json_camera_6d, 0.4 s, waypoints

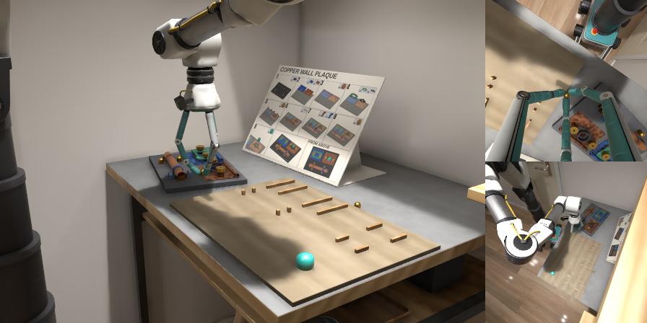R -91 21 1069, 1 96 29, -55 -24 80, 8, tips 0 -9 198, 10 6 199, -9 5 199. Base. Camera 406, -1 -96 -29
{"arm": {"position": [-0.091, 0.021, 1.069], "rotation": [-0.836, 0.162, -0.525, -0.549, -0.237, 0.801], "gripper": 0.008, "thumb": [0.000, -0.009, 0.198], "index": [0.010, 0.006, 0.199], "middle": [-0.009, 0.005, 0.199]}, "base": [0.000, 0.000, 0.000]}

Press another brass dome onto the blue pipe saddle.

{"arm": {"position": [-0.172, -0.004, 1.166], "rotation": [-0.691, 0.214, -0.690, -0.722, -0.197, 0.663], "gripper": 0.000, "thumb": [0.000, 0.000, 0.195], "index": [-0.006, -0.003, 0.192], "middle": [0.006, -0.001, 0.193]}, "base": [0.000, 0.000, 0.000]}
